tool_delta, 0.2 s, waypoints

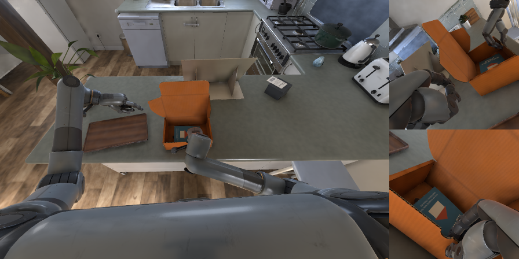R -10 586 298, 0 100 1, -8 -1 100, 0, tips 16 40 123, 24 53 124, 6 53 125, -13 52 121. L -328 506 429, 25 96 9, -91 27 -33, 0, tips 35 -77 94, 30 -110 121, 6 -40 65, -13 -38 60. Base. Head -4 57. Camera 651, 0 84 54, 100 0 0

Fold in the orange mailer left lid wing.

R499500506501500501501t507538479i498481490m500487493r500494497 L486472505500499501500t500500500m500500500r500501501 B500500500
